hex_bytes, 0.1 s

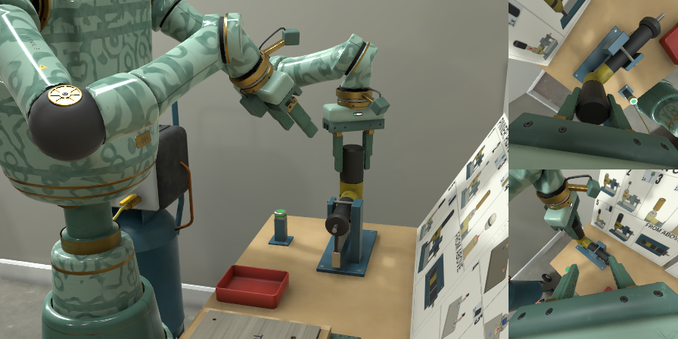R 67 250 1001, 55 75 37, 55 0 -83, 56. L 184 367 1140, -1 100 -1, -98 -1 -21, 46. Base. Camera 1337, -1 31 95, 100 3 0

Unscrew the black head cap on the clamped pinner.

8008008008008008007E9800800800804805573AB2800800800
